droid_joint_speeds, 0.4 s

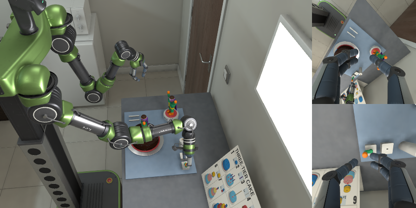R joints -10 36 58 -40 -99 -84, 668 -191 115, 0 0 -100, 0 100 0, 28, tips 0 -23 145, 12 22 147, -12 22 147. L joints -1 8 144 -23 -110 -160, 449 255 341, 9 0 -100, 83 56 8, 26, tips 0 22 146, 12 -21 147, -12 -21 147. Torso joints 779. Base. Camera 435 -959 1370, 6 69 -72, 100 -9 0

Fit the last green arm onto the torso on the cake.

[0.00, -0.01, -0.07, 0.00, 0.09, 0.05, 0.78, 0.000, 0.000, 0.000, 0.000, 0.000, 0.000, 0.000, 0.000, 0.000, 0.00, 0.00, 0.00, 0.00, 0.00, 0.00, 0.80, 0.000, 0.000, 0.000, 0.000, 0.000, 0.000, 0.000, 0.000, 0.000, 0.000, 0.000, 0.000, 0.000]
